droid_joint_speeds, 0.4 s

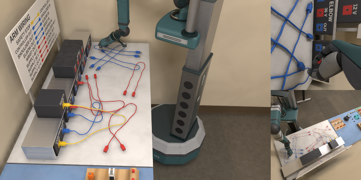R joints -14 68 113 -55 -57, 579 107 856, 55 -38 -74, 57 82 0, 6, tips 16 31 123, 16 61 125, 6 43 74. Torso joints 797. Base. Camera -398 1348 1814, 37 -65 -66, -86 -50 1

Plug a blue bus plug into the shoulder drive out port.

[0.02, 0.28, -0.26, -0.03, 0.02, 0.89, -0.001, -0.003, 0.000, 0.000, 0.002, 0.000, 0.002, 0.002, -0.001, 0.000, 0.000, 0.000, 0.000]
